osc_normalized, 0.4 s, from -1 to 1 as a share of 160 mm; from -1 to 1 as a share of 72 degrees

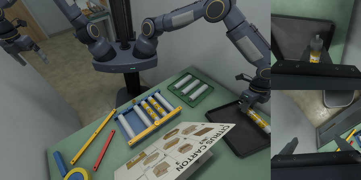R 341 -390 1130, 0 0 -100, 0 100 0, 110. L 498 641 873, 24 8 -97, -33 94 -1, 31. Base. Camera 810 135 1454, -63 -8 -78, -1 100 -9

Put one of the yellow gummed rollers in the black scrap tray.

[0.000, 0.000, 0.000, 0.000, 0.000, 0.000, -1.00, 0.011, -0.018, -0.017, 0.003, -0.003, -0.004, 1.00, 0.000, 0.000, 0.000]
